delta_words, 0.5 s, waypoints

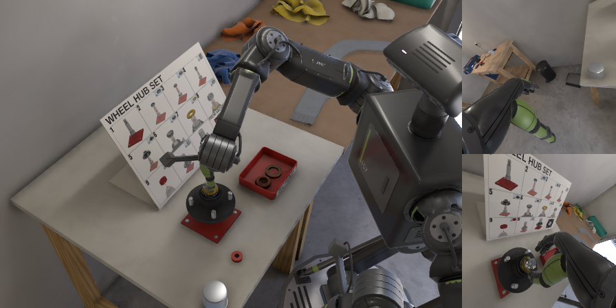R -49 818 704, 1 100 1, -11 -1 99, 47, tips 15 16 125, 24 78 125, 6 78 125, -10 40 66, -21 39 60. L 97 765 269, 0 100 0, 99 0 16, 96, tips 15 12 123, 21 -106 124, 4 -106 125, -13 -107 122, -28 -104 102. Base. Camera 989, 0 72 69, 100 0 0

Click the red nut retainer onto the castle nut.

R right 16 up 20 near 28 ccw 11 close 17t501509499i500495500m500495499r500500500l500500500 L right 1 tipaway 0 B500500500
